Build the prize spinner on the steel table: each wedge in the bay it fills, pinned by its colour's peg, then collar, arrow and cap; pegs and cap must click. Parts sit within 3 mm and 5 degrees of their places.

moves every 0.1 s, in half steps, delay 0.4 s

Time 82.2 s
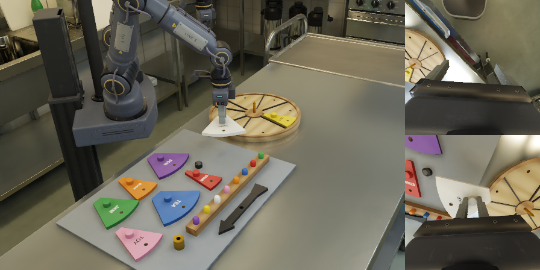C531 R512676570500600500521500598020e452567563 L498646686500600500482500598110e428561711

R506498533501542498500
R504498532501540498500
R504498532500540500500e513504505
R506498533500540500500
R506498533500540500500
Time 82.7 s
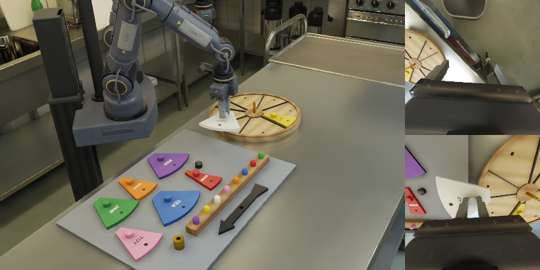C531 R514676578500600500554500584020e455567565 L498646686500600500482500598110e428561711

R505498535500540500500
R504498532500540500500
R506498533500540500500
R506498533500540500500
R506500533500540500500
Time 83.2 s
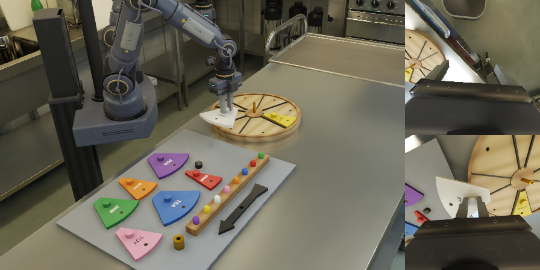C531 R515676586500600500580500560020e458567568 L498646686500600500482500598110e428561711

R504500532501540498500
R504498532501540498500
R504500532500540500500
R506502533500538500500
R507504540500536500500
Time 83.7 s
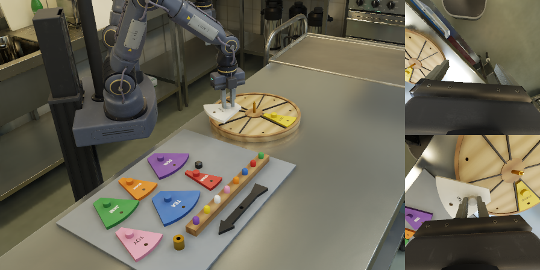C531 R517676595500600500596500528020e461567573 L498646686500600500482500598110e428561711

R509508547500532500500
R511518557500520500500
R511528558500508500500
R508538544
R503544525
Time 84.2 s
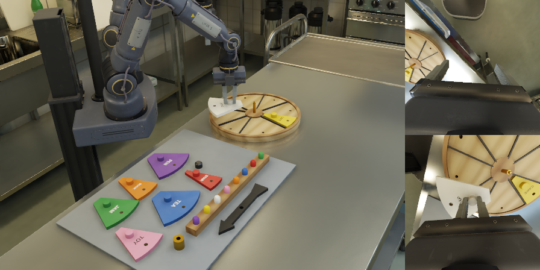C531 R519677604500600500600500496020e465568579 L498646686500600500482500598110e428561711

R501536509
R499520502
R498506499
hold
hold
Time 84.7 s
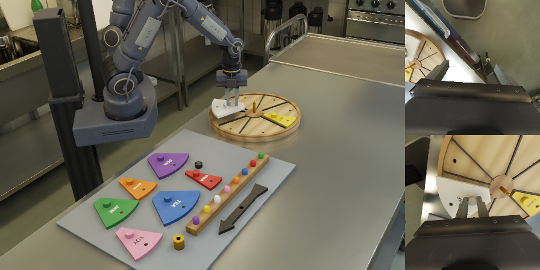C531 R521687614500600500600500492020e474572586 L498646686500600500482500598110e428561711

hold
R498506499500504500500
R496512498500508500500
R496514498
R498510499
R498508499
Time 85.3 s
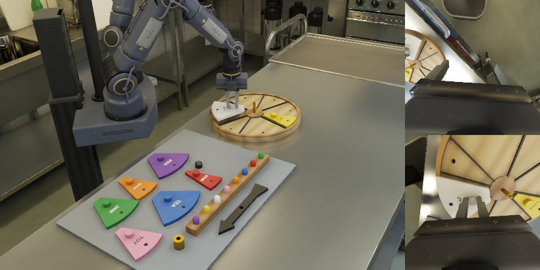C531 R521688614500600500600500491020e474573587 L498646686500600500482500598110e428561711

R498508499
R498508499
R498510499
hold
hold
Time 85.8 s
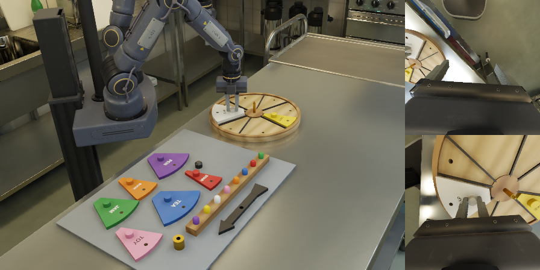C531 R521692613500600500599500489020e476574588 L498646686500600500482500598110e428561711

hold
R499500502500500500516
hold
hold
hold
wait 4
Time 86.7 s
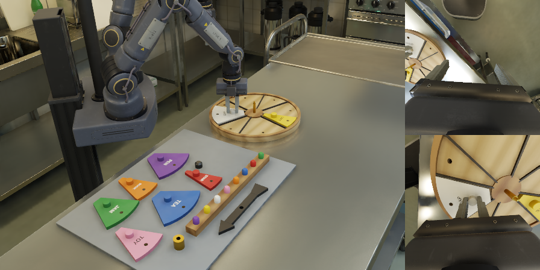C531 R521693613500600500599500489024e477575588 L498646686500600500482500598110e428561711

R498478499
R497458497
R491442481500502500500e463476470
R482440460500504500500
R474450431500508500500
R466468410500510500500
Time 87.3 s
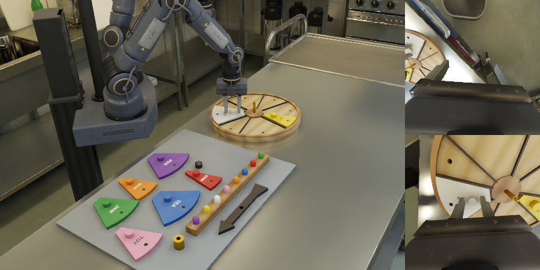C531 R521690613500600500599500489036e475573587 L498646686500600500482500598110e428561711

R461484395500512500500
R459494394500512500500
R460498393500512500500
R461498395498512499500
R458498392497512501500
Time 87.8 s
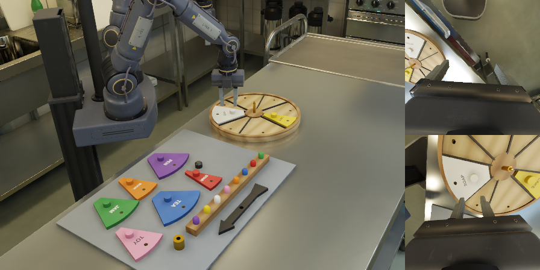C531 R516679598500600500599500483036e461566575 L498646686500600500482500598110e428561711

R459498394499512502500
R459500394500512500500
R460500393498512499500
R459498394498512499500
R461498395500512500500
